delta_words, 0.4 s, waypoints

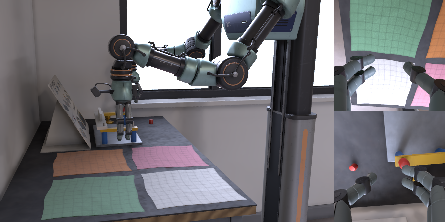R -183 290 1748, -2 100 0, -98 -2 -21, 40, tips 0 -29 146, 12 28 147, -12 28 147. L -124 250 956, -1 100 0, -27 0 96, 45, tips 0 32 145, 12 -31 147, -12 -30 146. Base. Camera 426, 0 19 98, 100 -1 0

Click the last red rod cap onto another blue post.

R right 63 down 12 away 30 tipright 2 open 1t500501500i500500500m500500500 L right 1 up 1 away 1 open 1t500500500i500500500m500500500 B500500500
